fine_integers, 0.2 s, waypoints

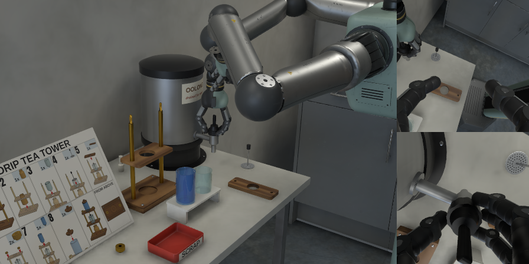R 585 49 911, 1 0 -100, -90 -44 -1, 38, tips 0 -26 145, 23 20 146, 0 29 147, -23 16 145. L 405 183 1152, -1 -76 -65, -95 -19 24, 54, tips 0 37 145, 23 -99 132, 0 -35 147, -23 -99 132. Base. Camera -279 1543 1594, 49 -79 -37, -85 -53 1
58473,4901,91135,-26585,16565,-88,3768,0,-2629,14517,2303,1950,14594,0,2909,14742,-2303,1573,14469,40505,18329,115191,19084,-13971,6292,5423,0,3690,14496,2303,-9914,13223,0,-3503,14668,-2303,-9914,13223,0,0,0

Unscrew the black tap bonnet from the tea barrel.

58287,4806,91098,-26516,16668,-117,3834,0,-2631,14504,2303,2036,14570,0,2968,14739,-2303,1723,14469,40459,18294,115215,19091,-13985,6302,5445,0,3675,14503,2303,-10330,12832,0,-3540,14673,-2303,-10330,12832,3,53,-10
